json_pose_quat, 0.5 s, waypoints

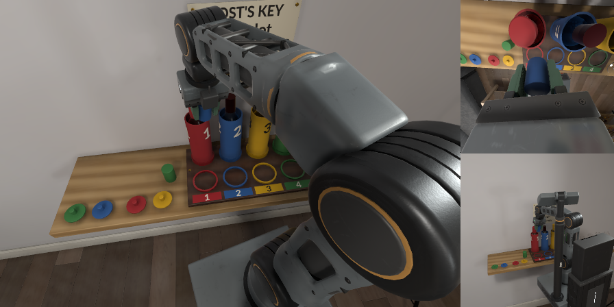R 417 51 263, 24 1 -97, 2 -100 -1, 36. Base. Camera 12 139 592, 59 -23 -77, -36 -93 0
{"arm": {"position": [0.417, 0.051, 0.263], "rotation": [0.004, -0.993, -0.007, -0.122], "gripper": 0.036}, "base": [0.000, 0.000, 0.000]}

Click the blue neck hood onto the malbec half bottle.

{"arm": {"position": [0.444, -0.027, 0.301], "rotation": [-0.008, -0.986, 0.059, -0.154], "gripper": 0.000}}
